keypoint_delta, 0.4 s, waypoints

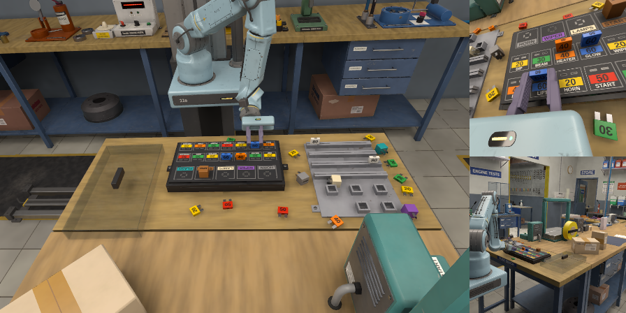R 25 570 717, -2 32 -95, -100 0 2, 26. Base. Camera 1485, -3 66 75, 100 5 0

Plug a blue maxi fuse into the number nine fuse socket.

R499500498515506501485505502 B500501500
